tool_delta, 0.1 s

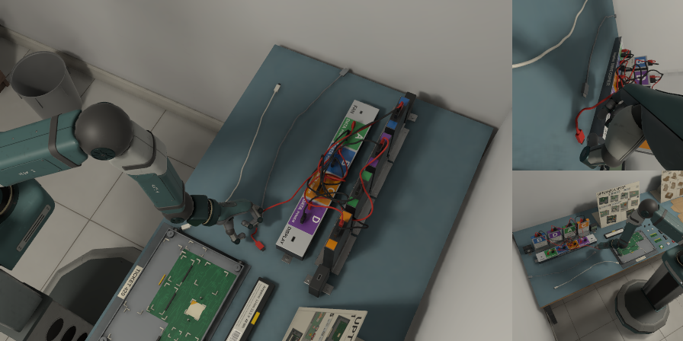R -113 1392 518, 40 81 -44, 74 0 67, 17, tips 17 24 106, 17 67 107, 6 43 74. Base. Camera 1431, -7 89 45, 100 7 0

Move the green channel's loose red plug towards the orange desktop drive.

R500500500500500500496t500503500i500498500m500501501 B500500500
